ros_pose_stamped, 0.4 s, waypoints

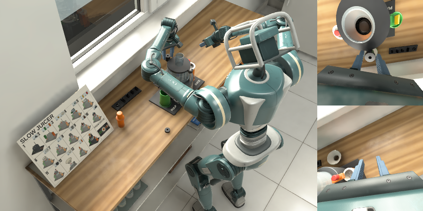R 542 -166 994, 64 5 -77, 9 -100 1, 36. L 544 87 1023, 0 0 -100, 8 100 0, 35. Base. Camera -565 865 2271, 53 -34 -78, -55 -84 0
right_pose: {position: {x: 0.5421, y: -0.1658, z: 0.9938}, orientation: {x: -0.939, y: -0.042, z: -0.341, w: 0.010}}
right_gripper: {position: 0.0360}
left_pose: {position: {x: 0.5442, y: 0.0866, z: 1.0232}, orientation: {x: 0.040, y: 0.999, z: 0.000, w: 0.002}}
left_gripper: {position: 0.0352}
base: {forward: 0.0000, left: 0.0000, turn_left: 0.000}

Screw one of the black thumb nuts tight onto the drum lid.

left_pose: {position: {x: 0.5441, y: 0.0865, z: 1.0228}, orientation: {x: -0.405, y: 0.914, z: 0.001, w: 0.001}}
